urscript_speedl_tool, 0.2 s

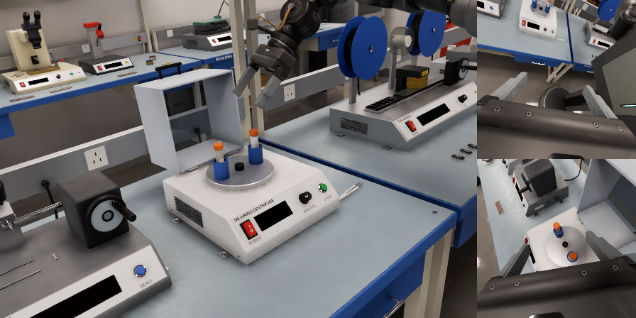R 1 257 909, -62 73 -27, -40 0 92, 110. L 453 133 323, -27 63 73, 86 -18 47, 110. Camera 545, -4 41 91, 100 9 0

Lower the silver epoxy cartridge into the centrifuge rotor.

halt
